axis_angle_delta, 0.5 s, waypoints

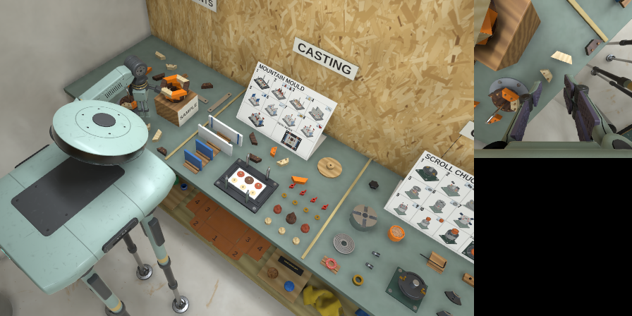R 488 309 159, 0 1 -100, -77 -64 -1, 40. Base. Camera -159 -649 1318, 49 33 -81, 62 -78 5

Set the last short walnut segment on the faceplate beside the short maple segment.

position: -4.1 -11.6 -6.0; rotation: -0.01 0.01 -1.00 35.8
